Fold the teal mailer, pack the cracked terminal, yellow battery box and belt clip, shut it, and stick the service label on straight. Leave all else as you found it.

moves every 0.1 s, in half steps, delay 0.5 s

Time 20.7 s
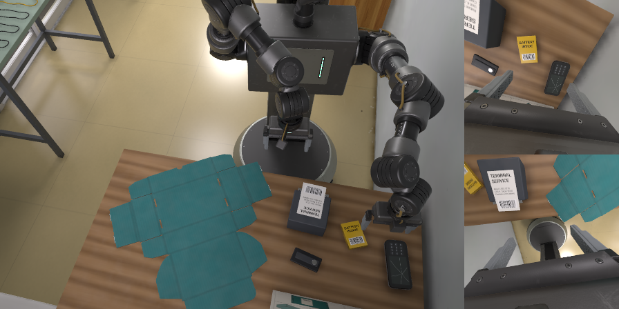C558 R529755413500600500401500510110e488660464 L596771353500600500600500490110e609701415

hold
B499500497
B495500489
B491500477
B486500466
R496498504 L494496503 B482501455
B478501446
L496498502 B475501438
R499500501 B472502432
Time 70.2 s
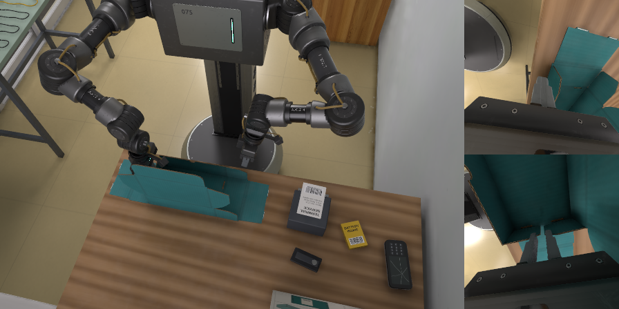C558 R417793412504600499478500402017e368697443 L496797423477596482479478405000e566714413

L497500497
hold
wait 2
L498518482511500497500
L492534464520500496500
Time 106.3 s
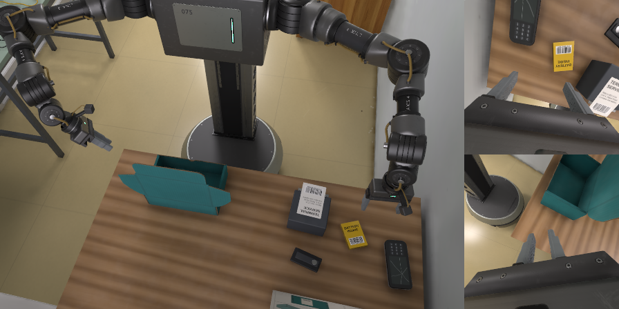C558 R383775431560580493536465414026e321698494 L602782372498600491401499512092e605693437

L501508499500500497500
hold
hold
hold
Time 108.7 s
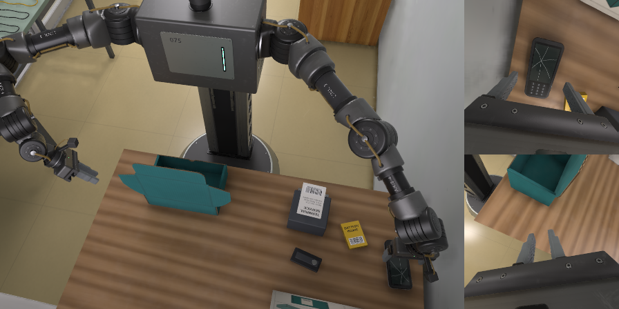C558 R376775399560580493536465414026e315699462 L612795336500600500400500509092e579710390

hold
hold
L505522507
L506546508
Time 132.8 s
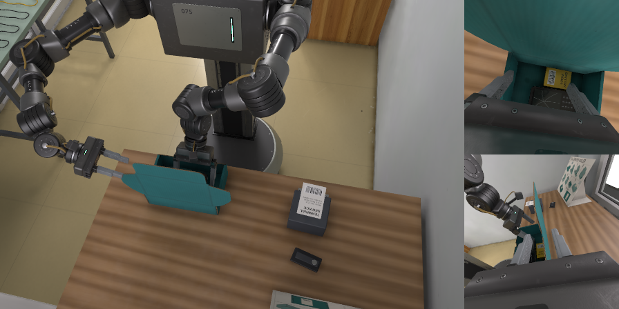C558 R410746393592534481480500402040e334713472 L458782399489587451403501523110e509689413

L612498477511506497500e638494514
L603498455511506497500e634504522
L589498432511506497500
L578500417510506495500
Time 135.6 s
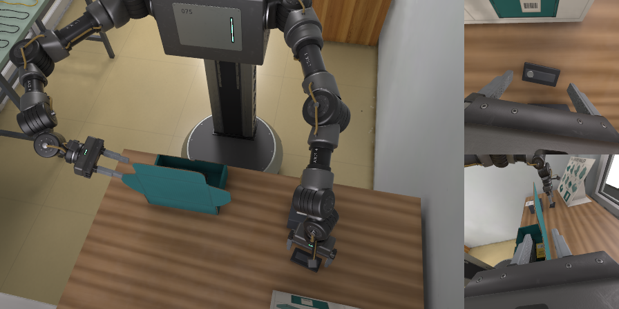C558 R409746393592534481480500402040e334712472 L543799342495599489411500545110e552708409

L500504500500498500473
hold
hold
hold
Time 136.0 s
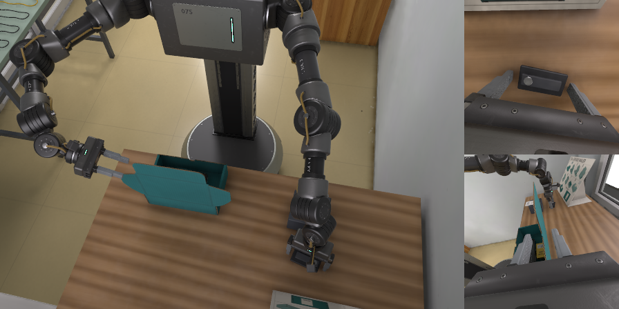C558 R410746393592534481480500402040e334712472 L544809342495599489411500545110e547717410

hold
hold
hold
hold
L503498500500500500490
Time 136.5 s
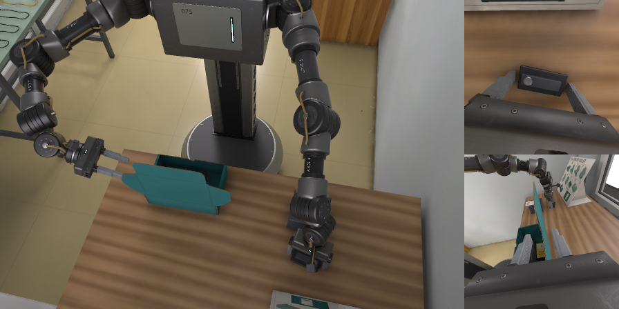C558 R409746393592534481480500402040e334713472 L543809342495599489410500544093e547718410

L503476500
L501450499
L500430500
L499430501
L499454501
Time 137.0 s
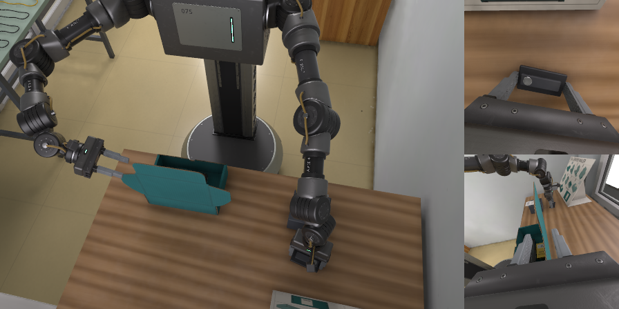C558 R409746393592534481480500402040e334713472 L543809342495599489410500544089e547718410

hold
hold
hold
L501498501
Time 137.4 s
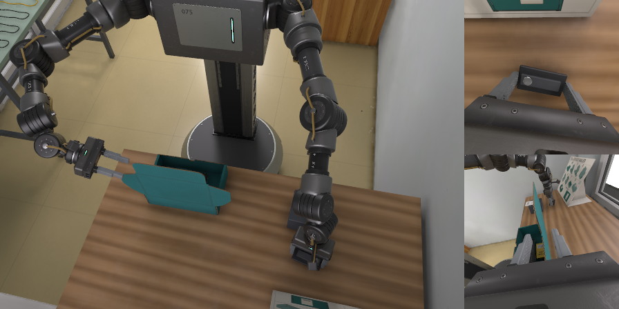C558 R410746393592534481480500402040e334713472 L544801342495599489410500544089e551711410

hold
hold
L500466500500484500500
L497432503500470500500
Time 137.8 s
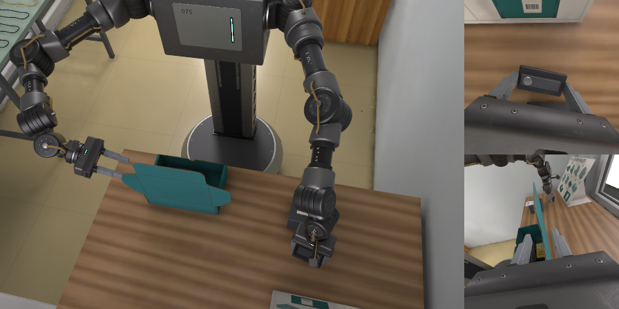C558 R410746393592534481480500402040e334713472 L544796342494599489410500544089e552707410

L489420515500460500500
L477438531501460499500
L464464549501460499500
L455482562501460501500
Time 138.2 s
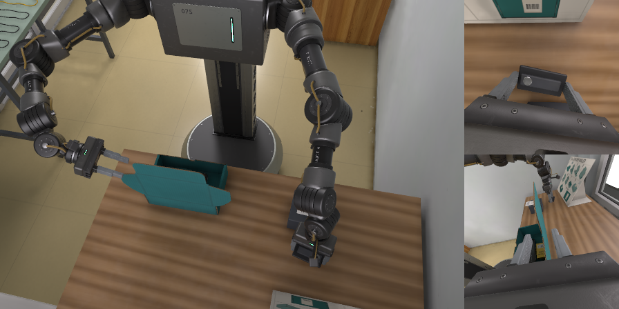C558 R410746393592534481480500402040e334713472 L544795342495599489410500544089e553706410

L448494572501460501500
L444496576501460501500e525486509
L443500578500460500500e509476505
L443500578500460500500e500474503
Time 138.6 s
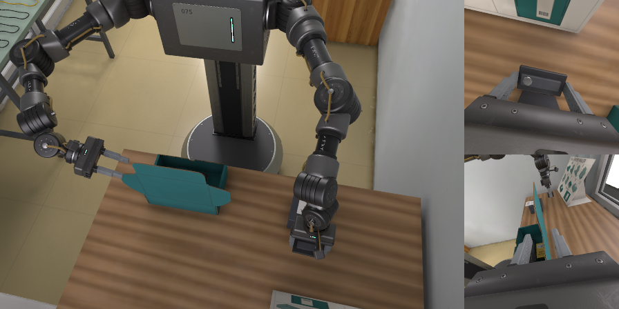C558 R410746393592534481480500402040e334713472 L542783345498599488402500522089e558697411

L443502578501460501500e490480499
L444500576501460501500e481480497
L444502576501460501500e473480494
L443500578501460501500e463474493
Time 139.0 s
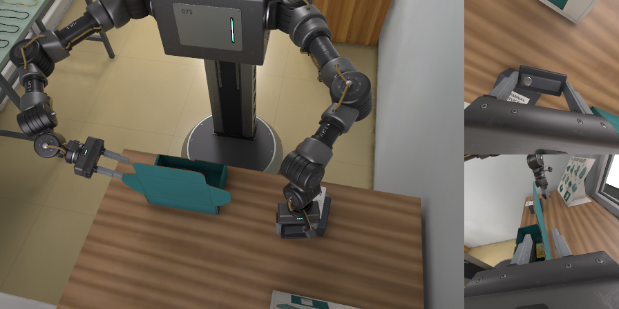C558 R410746393592534481480500402040e334713472 L532781358501599488400500495089e566695413

L443500578503458500500e461482492
L443500578503458500500e451482491
L442500577500458500500e446480491
L441500571500460500500e440484492
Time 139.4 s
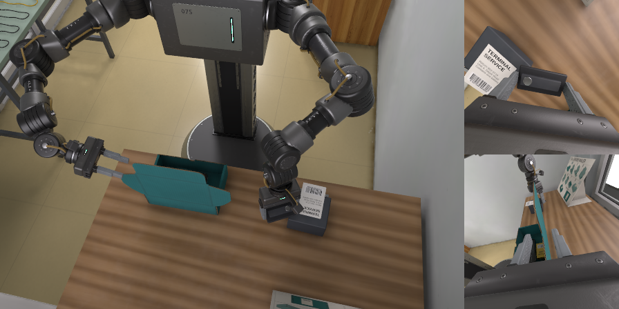C558 R409746393592534481480500402040e334713472 L521781373504599488405500468089e565690413

L437502564501460501500e430482494
L433502553503460500500e423484495
L428502540501460499500e420496496
L421504531500458500500e418512496
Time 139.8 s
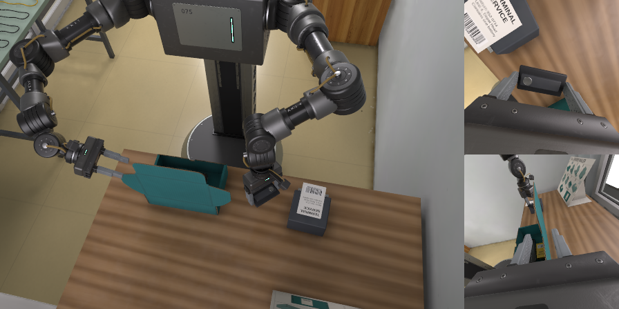C558 R409746393592534481480500402040e334712472 L510781388507599490418500443089e557686412

R500498500 L414506517501458501500e414508500
L411508506501460501500e404498508
L408508498500462500500e403502512
L411512495499462501500e407516513
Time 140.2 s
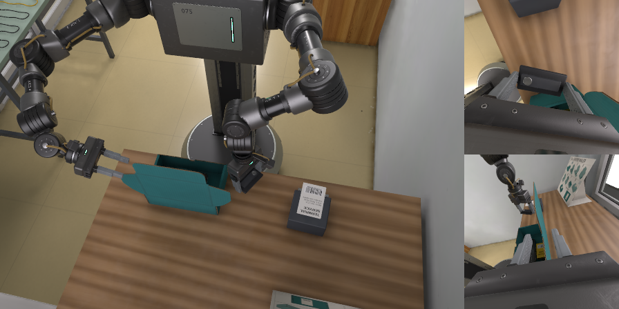C558 R410746393592534481480500402040e334712472 L498781400509599492436500423089e544683410

L432532498499470501500
L459558498499482501500
L483576498
L496580499500498500500
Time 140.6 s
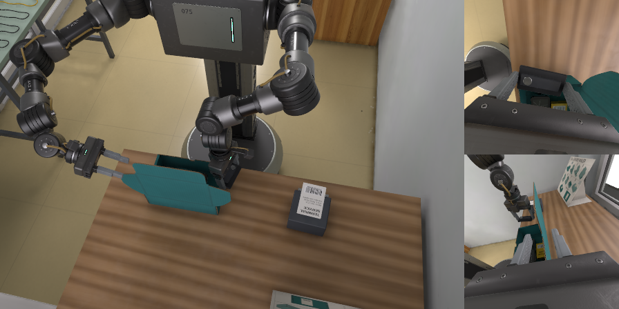C558 R410746393592534481480500402040e334712472 L482782404511599496460501408089e527684411

L500578500
L500570500
L500552500
L501536501499500501510
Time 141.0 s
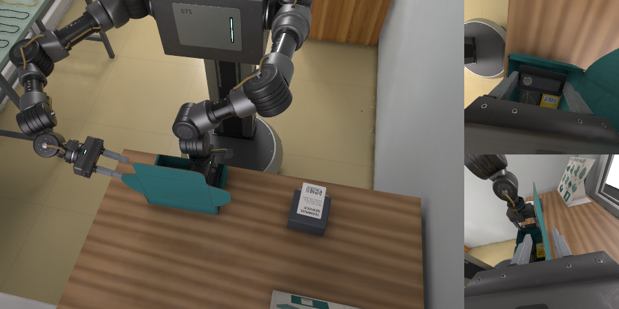C558 R409746393592534481480500402040e334712472 L468788404512599498480500402089e512689412

L501518501499500501507
hold
L500502500
hold
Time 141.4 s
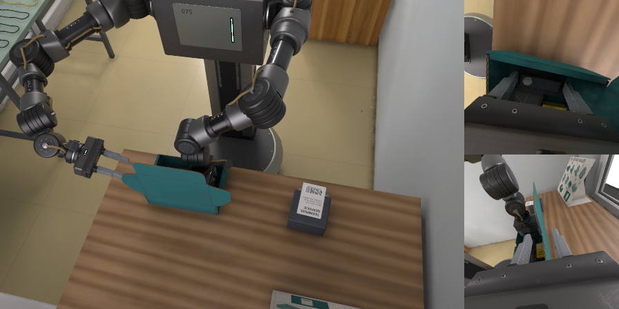C558 R409746393592534481480500402040e334712472 L467804404512599498481501402089e509701412

hold
hold
hold
L500464500
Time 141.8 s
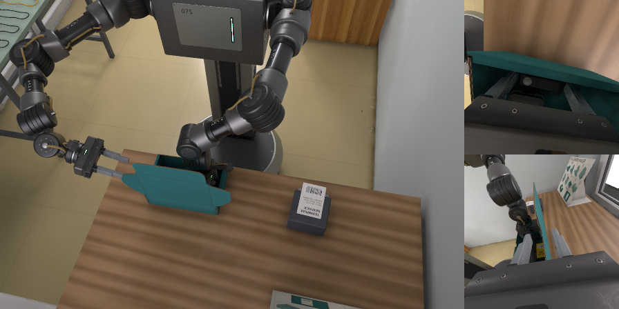C558 R410746393592534481480500402040e334712472 L467808404512599498480500402096e509705413

L500424500
L501398499
L506400503
L529416504503500508500
L554438506505500518460
L585468507507500528460
L605488512507500534460
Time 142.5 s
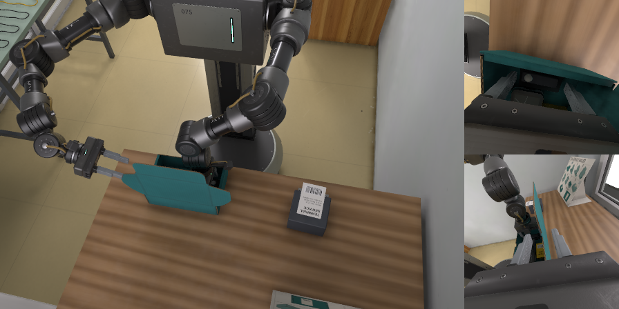C558 R409746392592534481480500402040e334712472 L467802403512599497481500402096e510700412

L614496514508500536463e705514512
L613496516509500538500e704520534
L609496507509500538500
L606498493509500541500
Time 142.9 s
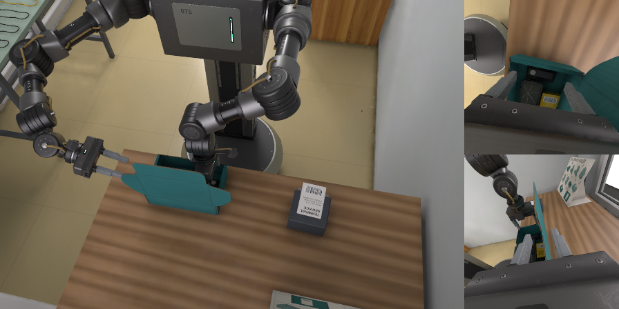C558 R409746393592534481480500402040e334712472 L474784405504600499480500402091e530688409

L593500466509500541500
L576500439508500542500
L554500414508500542500
L539498398509500541500
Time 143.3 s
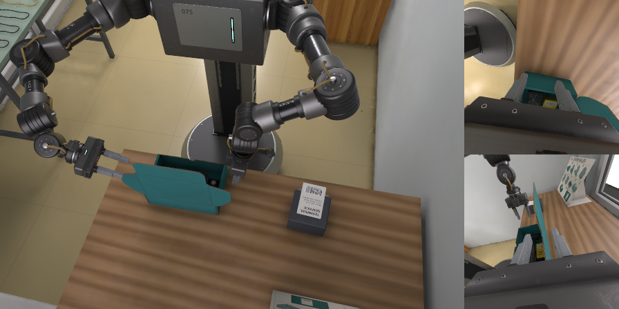C558 R410746393592534481480500402040e334712472 L493783407483598503480500402056e560690412

L514490394509500541500
L494482403508498542500
L465472420506498541500
L440462435506498541500
